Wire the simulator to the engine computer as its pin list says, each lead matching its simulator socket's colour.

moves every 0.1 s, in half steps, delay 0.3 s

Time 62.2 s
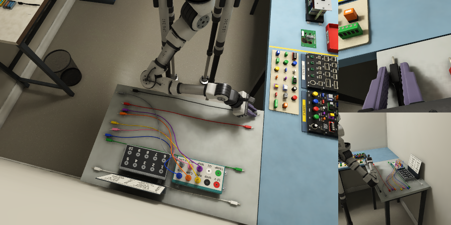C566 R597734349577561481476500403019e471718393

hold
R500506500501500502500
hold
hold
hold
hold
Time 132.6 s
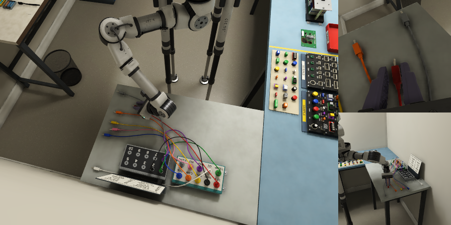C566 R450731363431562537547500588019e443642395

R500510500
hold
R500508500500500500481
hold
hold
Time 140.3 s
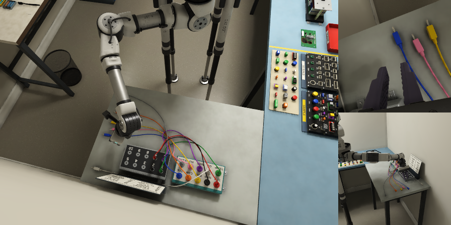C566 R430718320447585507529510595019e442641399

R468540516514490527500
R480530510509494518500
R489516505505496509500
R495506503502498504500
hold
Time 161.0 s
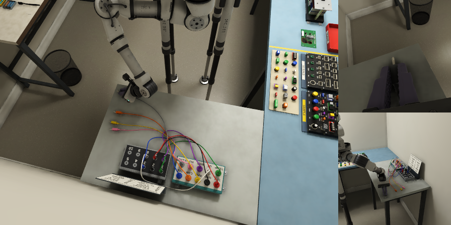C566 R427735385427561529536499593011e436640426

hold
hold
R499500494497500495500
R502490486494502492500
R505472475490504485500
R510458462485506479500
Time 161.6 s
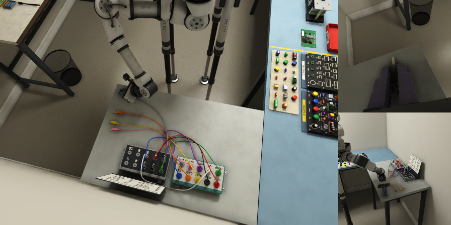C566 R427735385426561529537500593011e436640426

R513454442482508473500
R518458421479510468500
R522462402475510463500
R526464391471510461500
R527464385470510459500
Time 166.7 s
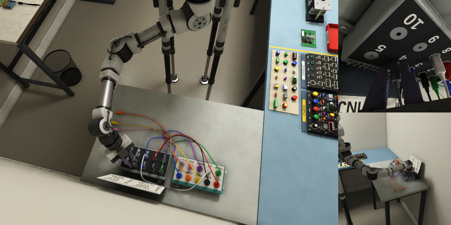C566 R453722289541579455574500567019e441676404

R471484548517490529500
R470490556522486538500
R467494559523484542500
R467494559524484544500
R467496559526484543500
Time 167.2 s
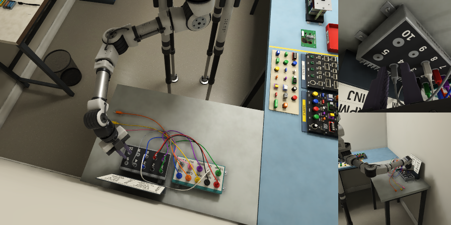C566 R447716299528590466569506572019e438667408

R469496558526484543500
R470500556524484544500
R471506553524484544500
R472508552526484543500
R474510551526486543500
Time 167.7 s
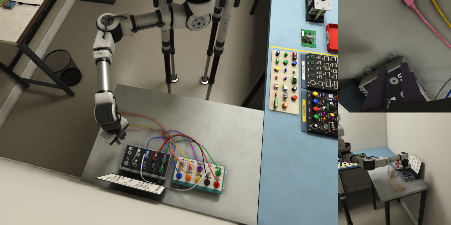C566 R438715316489599491552513584019e437648410

R475510548524486544500
R475510548524484544500
R477514547523484542500
R479522547523486540500
R480532544521488537500
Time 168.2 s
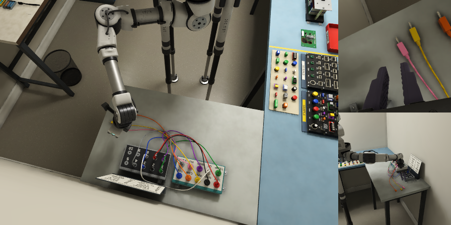C566 R432718328455589507537511592019e439639407

R481538539519488533500
R486538530515490526500
R490528521511494517500
R495516512507496510500
hold
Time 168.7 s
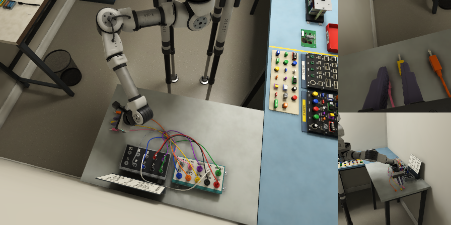C566 R426726340427567515522503597019e442637402

R501502502500500500500
hold
hold
R491508500
R485516501
R485524501
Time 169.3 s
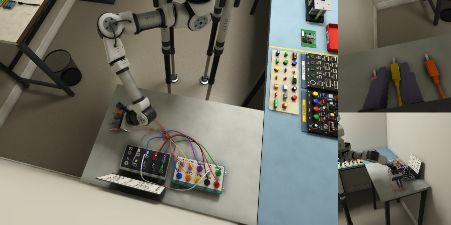C566 R425729342423562516520500598019e442639399

R488526499
R493522499
R496518500
hold
hold
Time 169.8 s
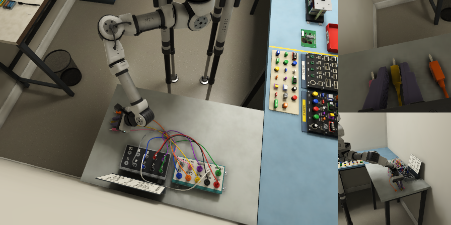C566 R422733342423562516520500598019e442642399

R498506501500500500481
hold
hold
hold
hold
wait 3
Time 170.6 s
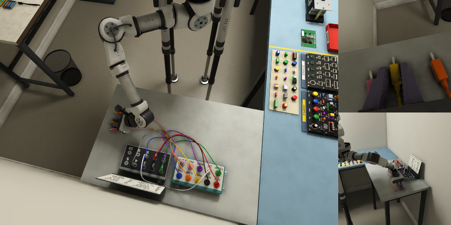C566 R422735342422561516520500598019e442644398

hold
hold
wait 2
R500498496497502495500
R503488492493504490500
R507470487489506483500
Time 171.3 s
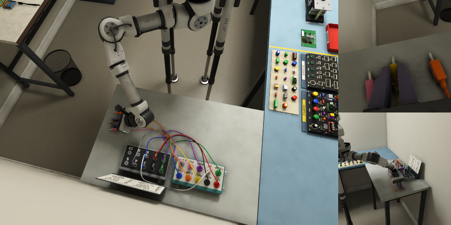C566 R422735342423561516520500598011e442644398

R515456481487508478500
R522452473482510469500
R528456466478514462500
R533458459477516458500
R537462454476516456500
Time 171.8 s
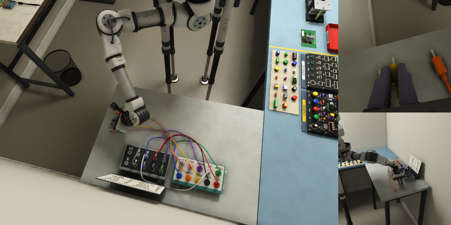C566 R424728339433573514526505597011e441640403

R540462451475514454500
R538464452475516454500
R539474453475516454500
R539486453475516454500
R539498453475516454500
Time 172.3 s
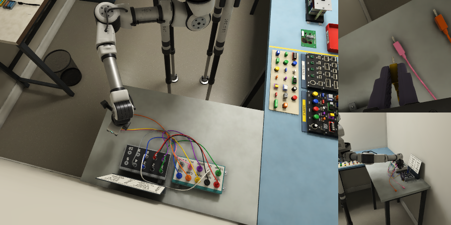C566 R434717327467595502542512590011e438639411

R537508454475516454500
R537512454473516455500
R539512453473516455500
R538512456476516456500
R538512456477514460500
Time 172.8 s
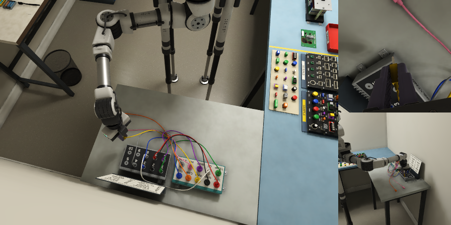C566 R444715315507598482560511579011e436651414

R535512458481512467500
R533512463484510472500
R526508471488508481500
R518506482493504490500
R509502491497502495500
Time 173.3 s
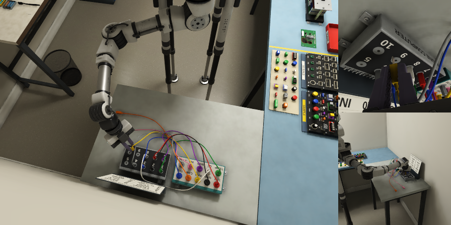C566 R453717303536584460572502569011e436668416

hold
R500500500500500500500
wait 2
R501506502
R503512501
R503514501
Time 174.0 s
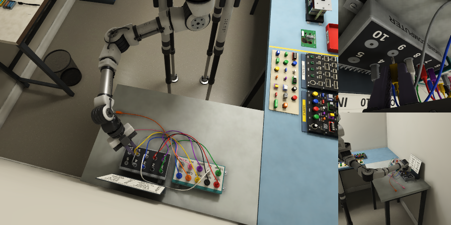C566 R456718300541579455574500567011e437674415

R501516502
R500526500
R501536502
R501538502
R501536502e505522497
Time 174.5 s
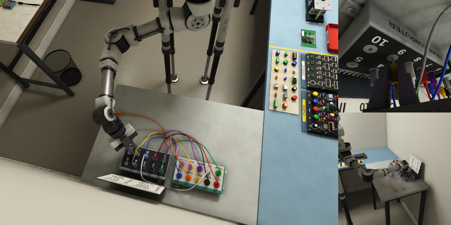C566 R457721300541579455574500567011e438675416

R501518502e503510496
R501500502e499494494
R501496502
hold
hold
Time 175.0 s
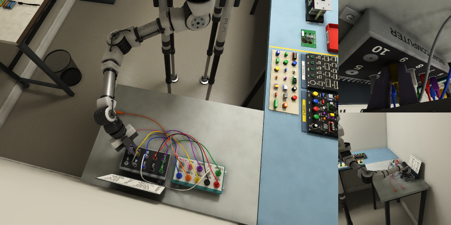C566 R457724300541578453574501567011e438678416

R499496503500500500510
R499496503500500500508
hold
hold
hold
R500500500
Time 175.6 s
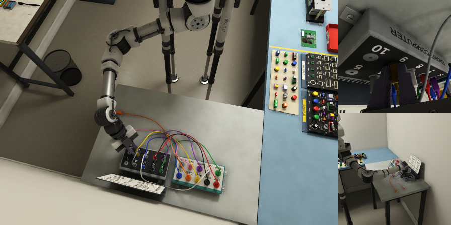C566 R457724300541579454574501567011e438677416

R498498501
R496490504
R490478512501498502500
R485470519504498503500
R480470528507496510500
R475474539511492521500
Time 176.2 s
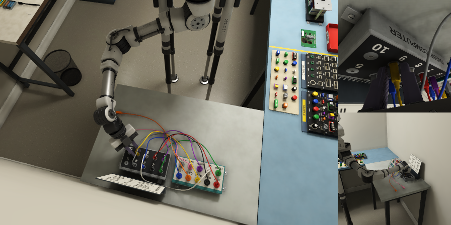C566 R456722300541579455574500567019e438677416

R472482552516488532500
R470490560522486538500
R471496562523484542500
R469496563524482544500
R469494563524482544500
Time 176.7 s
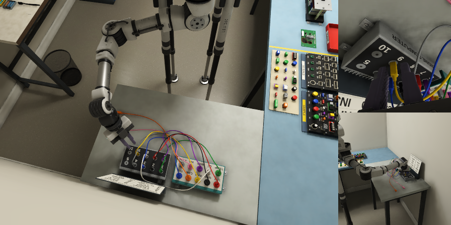C566 R451716309531588463570505571019e435666420

R470496560524484544500
R472500556524484544500
R474506556524484544500
R474510556525484546500
R475510553525484546500
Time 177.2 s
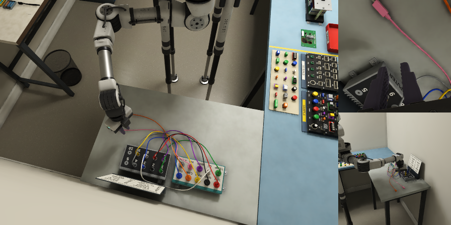C566 R443715326497599486554513583019e435648422

R477508552524484544500
R479510551523482542500
R479516551523484542500
R480524548523486540500
R481532543519486537500
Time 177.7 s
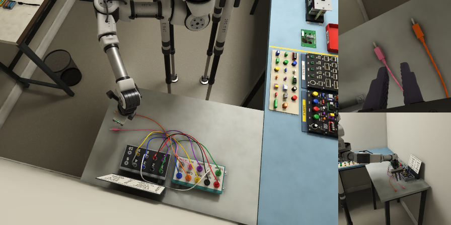C566 R436718342454589506534511594019e438634418

R484540539516488532500
R488538533515490526500
R491528522511494517500
R496516511505496511500
hold
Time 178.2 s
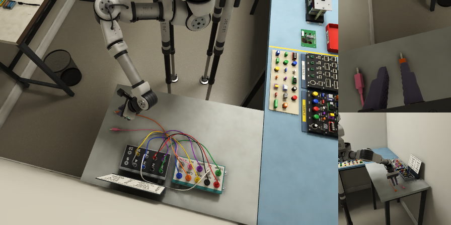C566 R431724353428569512520504598019e440633412

hold
R500500500
hold
R496504500
R487512497
R483520497
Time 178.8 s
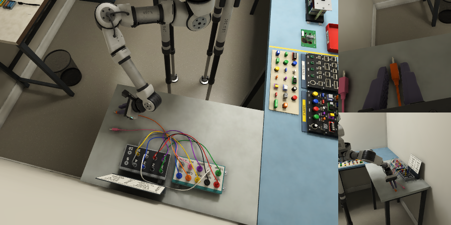C566 R430729356422561513516500599019e440636408

R484526499
R488524499
R494520501
R498514501
hold
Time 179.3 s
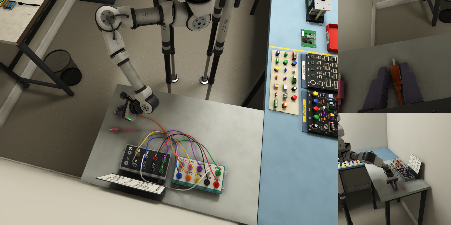C566 R427733356422561513516500599019e439639408

hold
R500506500499500498481
hold
hold
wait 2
R498506496
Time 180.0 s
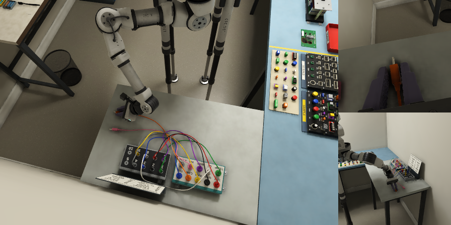C566 R426735356422561513516500599019e439641407

hold
hold
R499498494497500495500
R501488488495502489500
R503470483492506484500
R507458474487510478500
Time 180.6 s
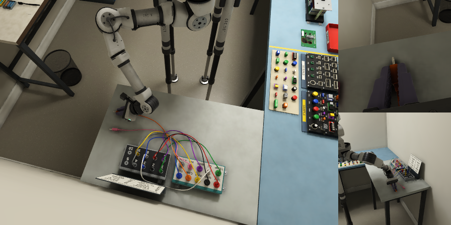C566 R427735356422561513517500599011e439641407

R508454458482512469500
R511456443481514463500
R515458432478516457500
R516462425475516454500
R517462422475516454500
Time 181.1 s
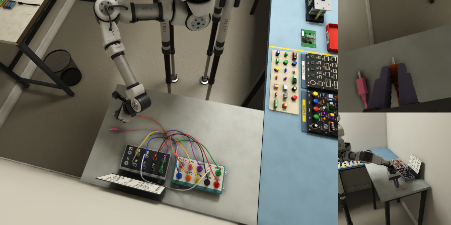C566 R428726348438577510525507597011e438636414

R517464422475518454500
R518474421475518454500
R518484421475518454500
R518498424475516454500
R518508424475516454500
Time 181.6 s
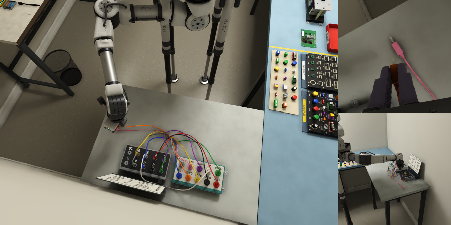C566 R432715328475597498544513589011e437639416

R517514427476518456500
R517514427476518456500
R519512427476516456500
R521512431477516460500
R526512440480514465500
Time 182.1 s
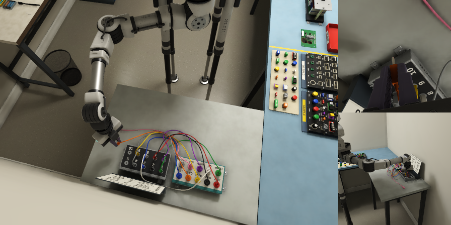C566 R437715308514596477562510577011e437654411

R526510453484512472500
R522508469488508481500
R515506481492504488500
R510504493
hold
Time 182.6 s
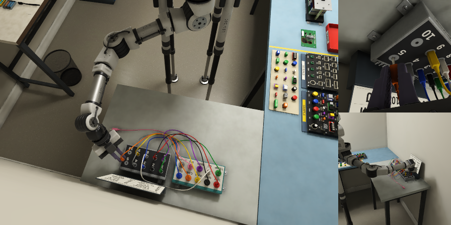C566 R443718291539581456574501568011e440670405

hold
hold
hold
R500504500
R499510498
R499514498
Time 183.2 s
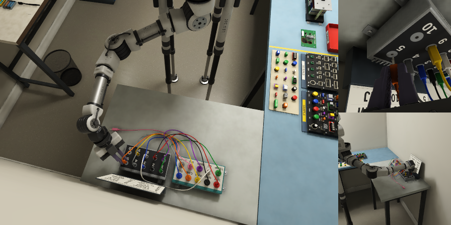C566 R444719290541579455574500567011e440672404

R500518500
R501528502
R500538500
R500534500
R500526500
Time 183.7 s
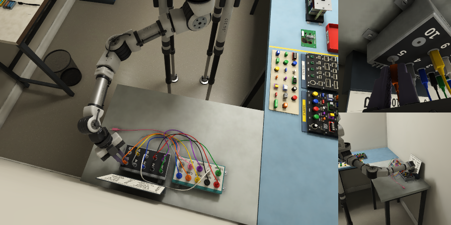C566 R444721290541579455574500567011e440673404

R500514500
R500500500
R500496500
hold
hold
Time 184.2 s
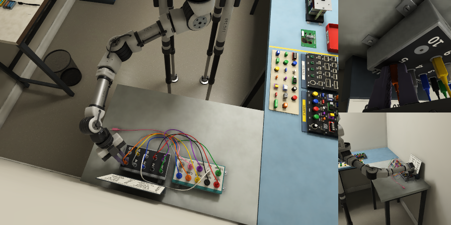C566 R444724290541578454574501567011e441675404

R500496500500500500510
R500496500500500500508
hold
hold
hold
hold
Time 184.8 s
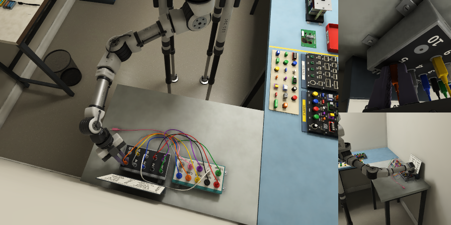C566 R444724290541579455574500567011e440674404

R499498503
R496490504
R488478513501500502500
R484468522503498505500
R480468530507494514500
R480476537514490527500
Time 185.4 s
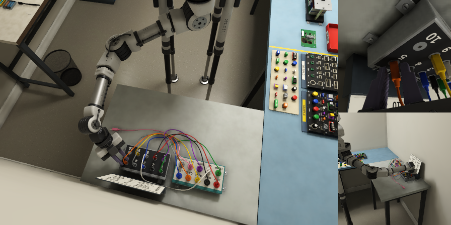C566 R443721292541580455574500567019e440673405

R481486543519484537500e493450508
R480492548522482543500e495446507
R479494551523482546500e496438504
R481494550523480546500e499434503
R481496547523480546500
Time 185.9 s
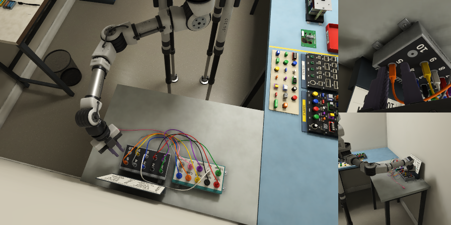C566 R439716300525591467567508574019e438663408

R480500546523480546500
R484506544524480548500
R486514543524480548500
R486516543523480546500
R485516541523480546500
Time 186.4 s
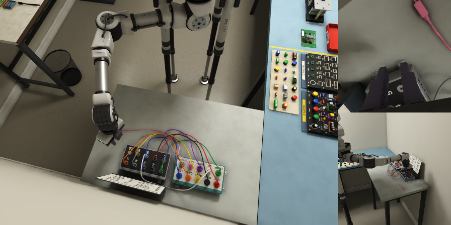C566 R433716315483598491544516588019e438645408

R487516540524482548500
R489520539524482548500
R489528539523480545500
R489536539522482543500
R490534534516486537500
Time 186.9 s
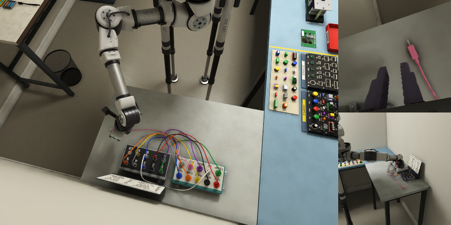C566 R430720325447585504524511596019e441637404

R496528522511490526500
R497518513507494514500
R498508505
R501502502
R500500500500500500500
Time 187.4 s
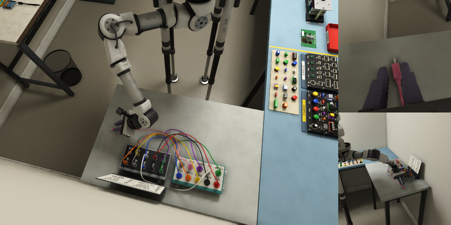C566 R428728333422563506509501600019e444638396

R500500500
R497504499
R489510496
R485518496
R486526498
R490526498
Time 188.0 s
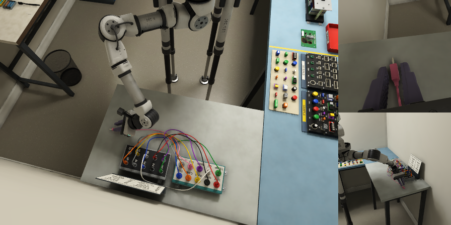C566 R427729333422562506508500600019e444639395

R493520499
R497512499
R500506500
hold
R500504500500500500481
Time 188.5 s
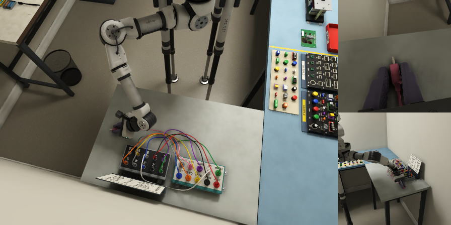C566 R424735333422562506509500600019e444643394

hold
hold
hold
hold
hold
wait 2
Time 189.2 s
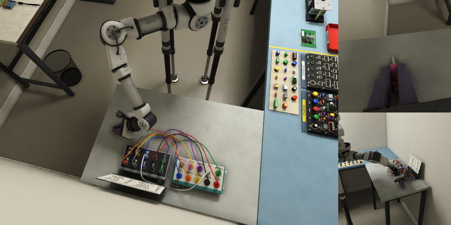C566 R424735333421561507509500600011e444643394

R501496497497502495500
R502486495495504489500
R504468491491506482500
R510456488489510474500
R513452482486514467500
R517456476480516461500
R520460472478518457500
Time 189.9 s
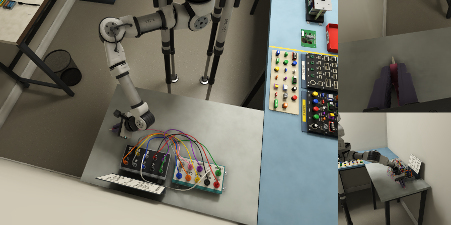C566 R425732332426567506511503599011e443641397

R520462470477520455500
R523462466477520454500
R523464466477518454500
R522474469477518454500
R522486469477518454500
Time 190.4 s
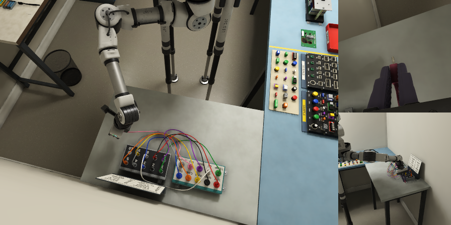C566 R430720325455589502529513595011e440638407

R522500469478520453500
R522508469478520453500
R523512470477518454500
R522512469477518455500
R524512468478518457500
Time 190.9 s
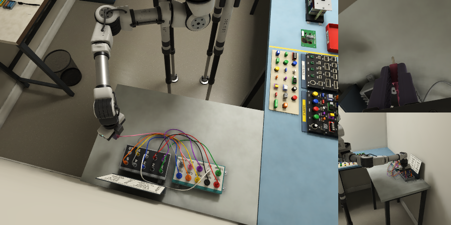C566 R436714317495599486551515585011e437646414

R526512467479518459500
R528512466482516464500
R528512466486512471500
R525510474490508480500
R516506483494504488500
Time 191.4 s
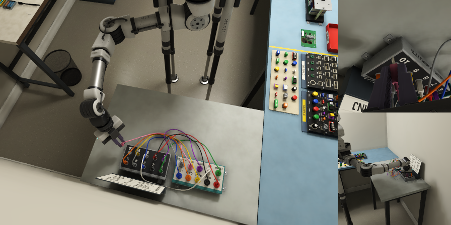C566 R442716308529589464569506572011e436663418

R509502491497502495500
hold
hold
hold
hold
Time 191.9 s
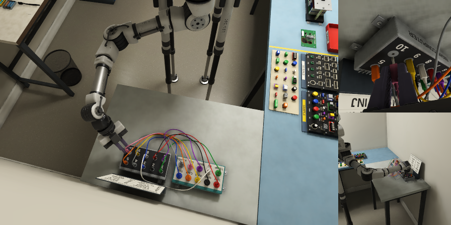C566 R447718302541579455574500567011e437671417

R501506502
R503510501
R503514501
R500516500
R500526500
R500536500500500500500
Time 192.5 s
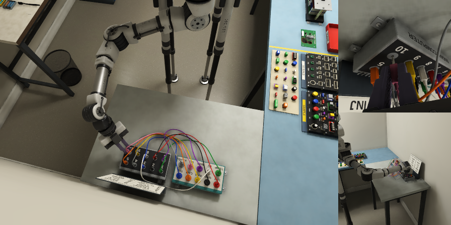C566 R447720302541579455574500567011e437672417

R500538500
R500534500
R500514500
R500500500
R500496500
